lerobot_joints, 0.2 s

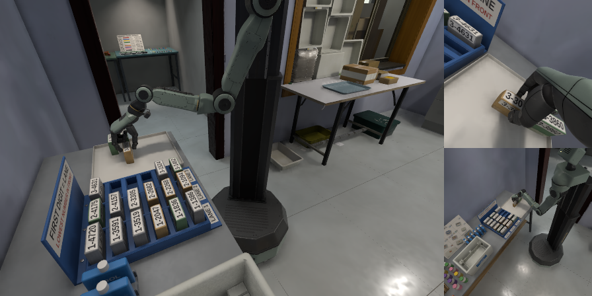R joints 75 16 89 11 -68 -17, 285 -571 67, 1 -1 -100, 51 -86 2, 22, tips 19 27 149, 20 84 150, 8 52 89, -13 48 80. Torso joints 730. Base. Camera 1047 -25 587, -84 -12 -54, -13 99 -1
{"j1.pos": 75.4, "j2.pos": 16.0, "j3.pos": 88.8, "j4.pos": 10.7, "j5.pos": -68.4, "j6.pos": -16.9, "grip.pos": 19, "thumb_x.pos": 19.5, "thumb_y.pos": 27.1, "thumb_z.pos": 149.1, "index_x.pos": 20.2, "index_y.pos": 84.4, "index_z.pos": 150.2, "middle_x.pos": 8.3, "middle_y.pos": 52.5, "middle_z.pos": 89.3, "ring_x.pos": -13.4, "ring_y.pos": 48.5, "ring_z.pos": 79.6, "t1.pos": 730.3, "forward.pos": 0.0, "left.pos": 0.0, "turn_left.pos": 0.0}

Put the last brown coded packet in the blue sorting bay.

{"j1.pos": 75.4, "j2.pos": 16.0, "j3.pos": 88.8, "j4.pos": 10.7, "j5.pos": -68.3, "j6.pos": -16.8, "grip.pos": 18, "thumb_x.pos": 19.5, "thumb_y.pos": 29.1, "thumb_z.pos": 149.2, "index_x.pos": 20.1, "index_y.pos": 82.8, "index_z.pos": 150.2, "middle_x.pos": 8.2, "middle_y.pos": 51.9, "middle_z.pos": 88.8, "ring_x.pos": -13.3, "ring_y.pos": 48.5, "ring_z.pos": 79.8, "t1.pos": 730.3, "forward.pos": 0.1, "left.pos": 0.1, "turn_left.pos": 0.0}
